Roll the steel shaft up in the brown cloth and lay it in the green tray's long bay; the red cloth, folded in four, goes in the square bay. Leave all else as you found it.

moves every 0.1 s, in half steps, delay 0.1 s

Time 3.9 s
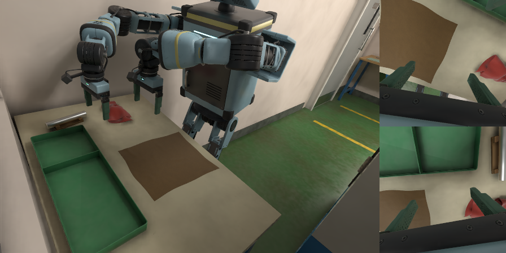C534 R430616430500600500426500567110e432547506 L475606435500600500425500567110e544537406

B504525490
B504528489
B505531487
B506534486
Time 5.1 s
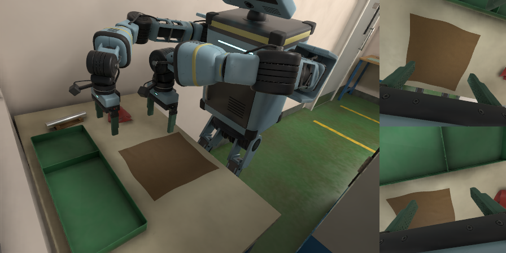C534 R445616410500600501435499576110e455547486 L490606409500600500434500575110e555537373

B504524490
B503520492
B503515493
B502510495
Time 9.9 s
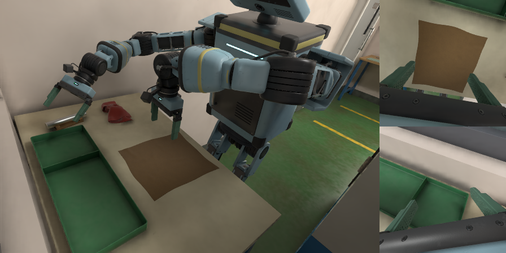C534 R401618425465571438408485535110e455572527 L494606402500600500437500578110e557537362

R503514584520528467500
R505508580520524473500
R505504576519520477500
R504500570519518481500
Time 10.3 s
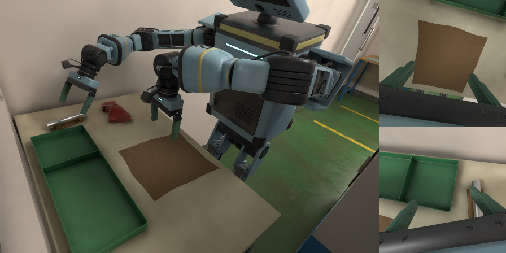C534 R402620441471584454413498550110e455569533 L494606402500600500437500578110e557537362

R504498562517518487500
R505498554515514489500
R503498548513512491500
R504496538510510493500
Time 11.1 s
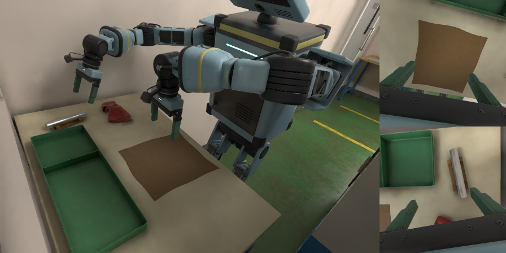C534 R404619460477594474424500565110e456565541 L494606402500600500437500578110e557537362

R500500502500500498500
hold
hold
R494504500 L506504498500506500500
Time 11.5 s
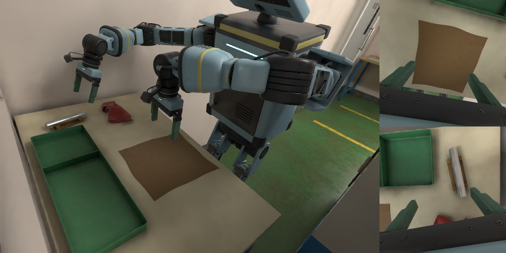C534 R404619460478594474424500565110e456565541 L494606402500600500437500578110e557537362

R488510497500500500489 L514510495500514500490
R478518497 L527516492500526500500
R470526496500500502480 L537522488500538500486
R460532496 L549528483500548500500
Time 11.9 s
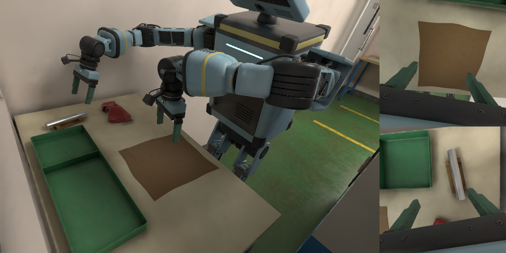C534 R401622460478594474424500565093e456566539 L498609401500600500449500586094e559538360

R454536493500500500488 L557534481500556500490
R452538493 L559536480500560500500e542514466
R454540495500500502490 L559536480500560500490e544512469
R460534496 L559536480500560500500e544514471
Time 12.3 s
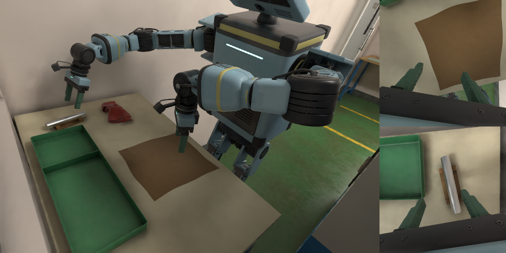C534 R391630459478594474424500565068e455569531 L510616396500600500489500599073e568541352

R468528496 L561536480500560500489e546516473
R476520497 L561536480500560498500e546516475
R484510499 L559534480500560500490e545514477
R494506500 L559536482500560500500
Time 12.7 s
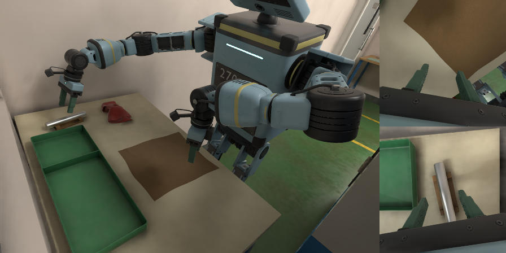C534 R384636458477594474424500565064e455572523 L524624392500600500535500594052e578545346

L559536482500558500490
L551530483500552500500
L543524487500542500500
L529518490500530500500
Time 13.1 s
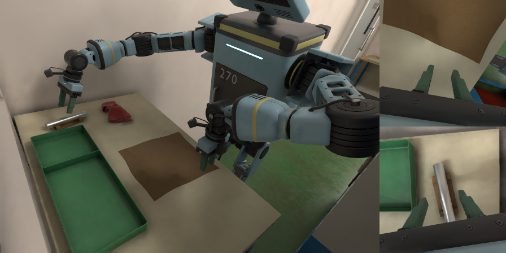C534 R384636458477594474424500565064e455572522 L536631388500600500570500572038e588548341

L518512493500518500500
L508506496498508498500
hold
L500500500500500500500
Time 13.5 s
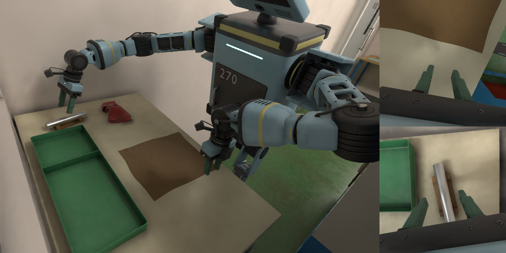C534 R384636458477594474424500565064e455572522 L539634387500600500578500563038e592549340

hold
R500502500500500500493
R500516502
R500532502500500498486
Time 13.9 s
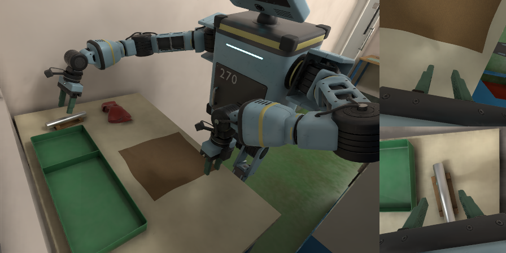C534 R384637458477594474424500565064e455572522 L539634387500600500578500563038e592549340

R500548502
R500554502
R500548500
R500534500
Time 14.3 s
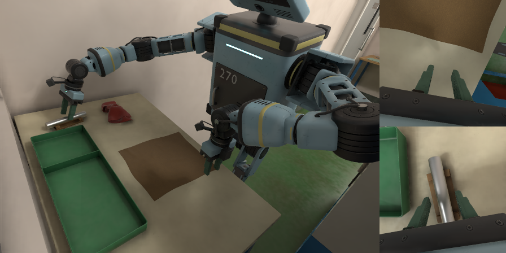C534 R384647459478594474424500565050e456577519 L539634387500600500578500563038e592549340

R500518500
R500508502
hold
R502500500500500500460
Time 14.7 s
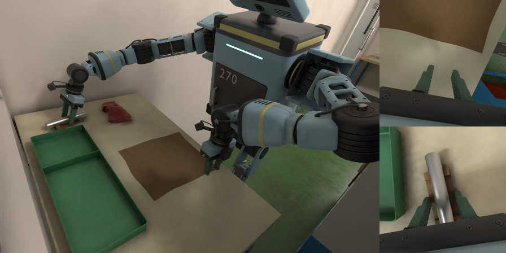C534 R384651459478594474424500565050e457579517 L539634387500600500578500563038e592549340

R500500500500500500460
R500500500500500500460
R500500500500500500469
hold
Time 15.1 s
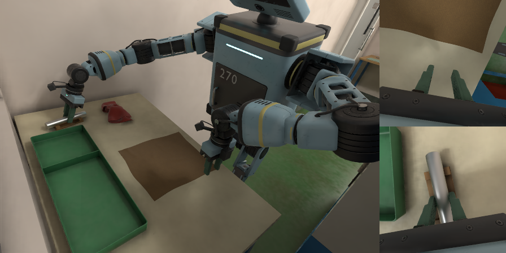C534 R384651459478594474424500565028e457579517 L539634387500600500578500563038e592549340

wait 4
R500498500
R500492500
R500472500
R502448498
R513428489
R529426484e492464532
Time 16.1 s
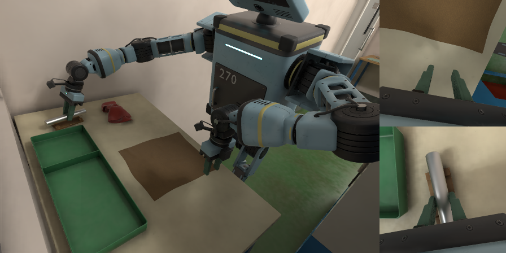C534 R384646459478594474424500565028e456577519 L539634387500600500578500563038e592549340

R535438480e494470528
R533456480e497482520
R523482487e497494510
Re498496504
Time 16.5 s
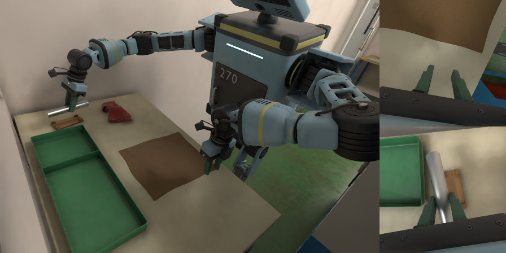C534 R391634454478594474424500565028e455571525 L539634387500600500578500563038e592549340

L500498500
hold
R504494500500498500500
R518494495500494500500
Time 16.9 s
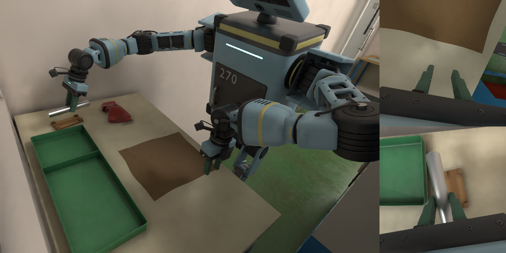C534 R392633454478594474424500565028e455571525 L539633387500600500578500563038e592549340

R539496490500488502500
R569498484500478502500
R594498478500470500500
R610498473498466500500
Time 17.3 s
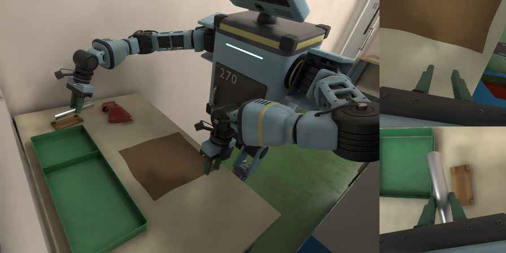C534 R400634452480594472418499557028e455571530 L539633387500600500578500563038e592549340

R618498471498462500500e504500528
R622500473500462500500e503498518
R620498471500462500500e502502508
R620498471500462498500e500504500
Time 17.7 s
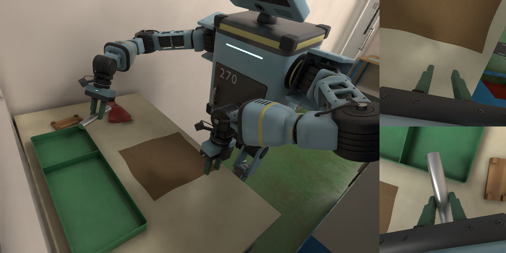C534 R428634445489594467404499529028e457572536 L539633387500600500578500563038e592549340

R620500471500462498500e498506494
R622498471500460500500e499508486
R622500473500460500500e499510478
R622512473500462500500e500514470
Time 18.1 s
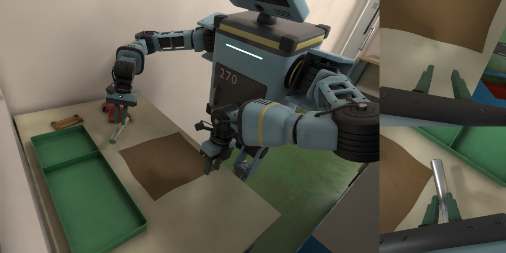C534 R454634439499594466400499500002e457574533 L539633387500600500578500563038e592549340

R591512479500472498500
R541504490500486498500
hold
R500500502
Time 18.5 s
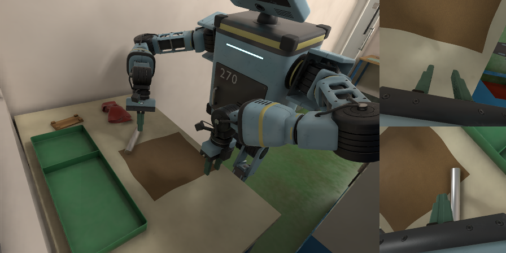C534 R469635435506594466401500484000e456575530 L539634387500600500578500563038e592549340

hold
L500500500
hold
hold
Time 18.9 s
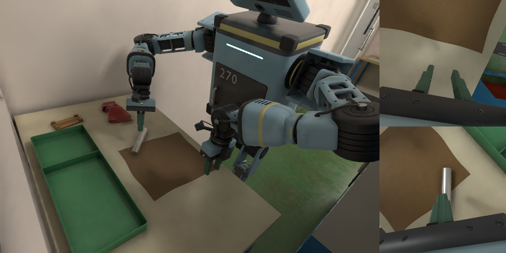C534 R470635435506594466401500483000e456575530 L539634387500600500578500563038e592549340

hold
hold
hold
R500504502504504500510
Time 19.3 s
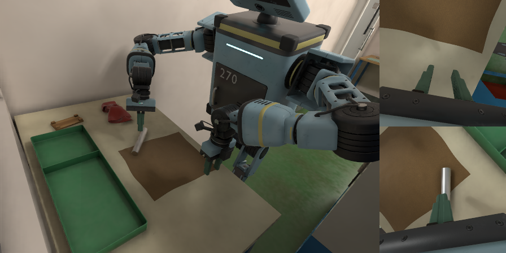C534 R469635435506594466401500483000e456575530 L539634387500600500578500563038e592549340

R498510504510508501527
R498516506516514501500
R498520506520520501529
R498522508522522501500
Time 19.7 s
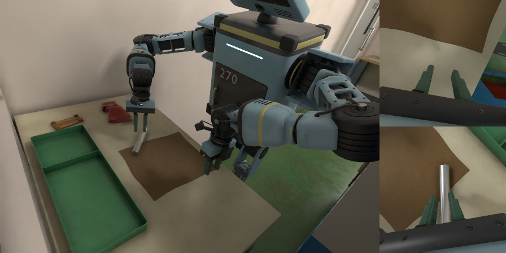C534 R469637436504596472401501490027e456576527 L539634387500600500578500563038e592549340

R498522508522520501513
R498528508518516501500
R500534506512512501500
R500540504
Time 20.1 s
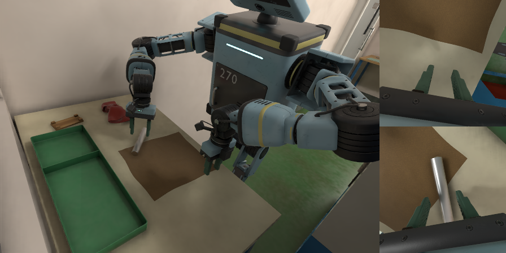C534 R469643438500599487400501505054e456578520 L539634387500600500578500563038e592549340

R500540502
R500530500
R500518498
R502510500
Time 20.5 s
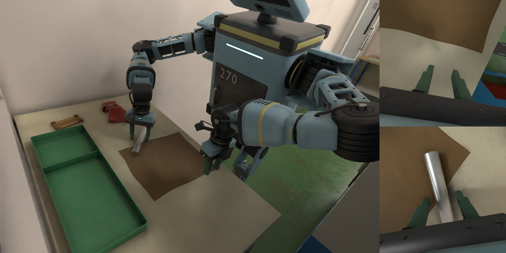C534 R469651438500599490400500507054e458581519 L539634387500600500578500563038e592549340

R500504500
hold
R500498500500500502460
R500498500500500502460
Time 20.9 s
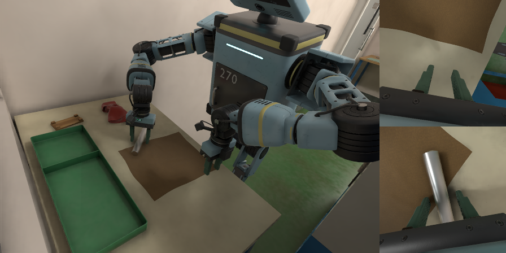C534 R469652438500599489400501507054e458582519 L539634387500600500578500563038e592549340

R500500500500500500460
R500500500500500500460
hold
hold
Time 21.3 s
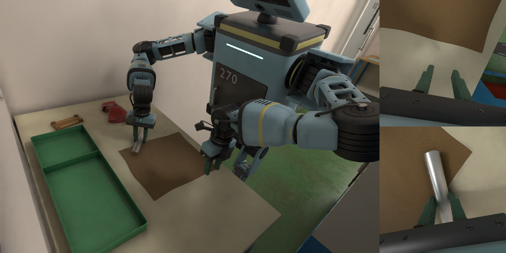C534 R469652438499599489400500507028e458582519 L539634387500600500578500563038e592549340

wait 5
R498498500
R498492500
R498476500
R500458498500500500500
R502456498
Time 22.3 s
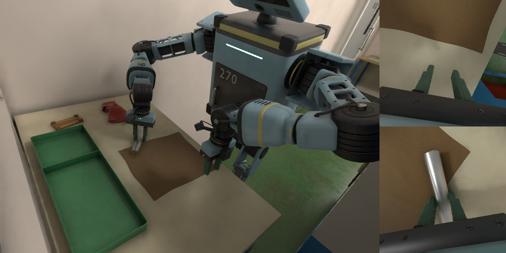C534 R468649438499599490400500507028e458581519 L539634387500600500578500563038e592549340

R502462500
R500476500
R500488500
hold
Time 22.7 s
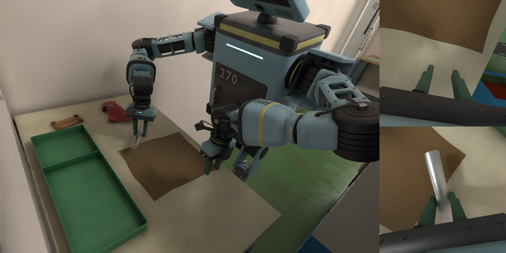C534 R468643438499599490400500507028e457578519 L539634387500600500578500563038e592549340

hold
R514494495500494500500e498494494
R529494492500486500500e499496486
R553494485500476500500e501502476
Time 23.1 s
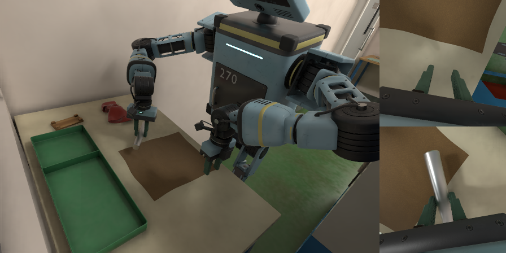C534 R471643437500599490400500502028e457578518 L539634387500600500578500563038e592549340

R573494480500466500500e504506464
R586492475498460500500e505506454
R590492473498458498500e507506448
R592498475500456498500e511510443
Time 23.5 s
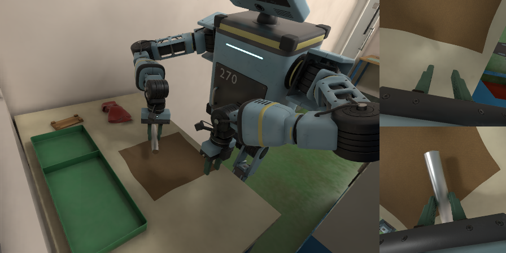C534 R489643432503599490404500474028e458580509 L539634387500600500578500563038e592549340

R590502475500456500500e516510441
R586512477500458500500e520514441
R577518479500462500500e523516445
R559522486500472500500e520518459 L502504506
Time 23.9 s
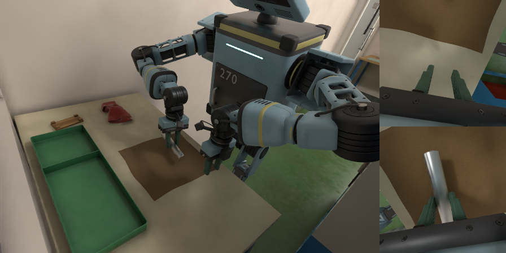C534 R506645427506599491415500447028e461582498 L539634387500600500578500563038e592549340

R539522490498482500500e516514475 L503506514
R518520497500490498500e509512489 L506510526
R504518498500496500519e504508496 L508512535
R500510500500500500500e502504500 L510516541
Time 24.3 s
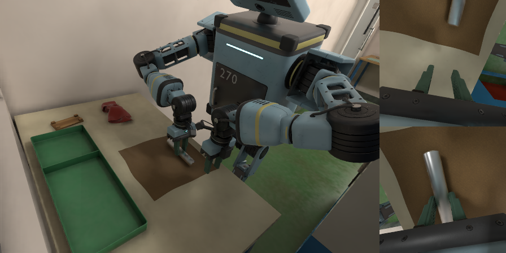C534 R513651425507599492422500437036e464586492 L540636392500600500578500563038e589551341

R500500502e498498502 L509516543500500502500
R500484504 L509516543
R499470512 L510516541
R496462530502500502500 L510516541
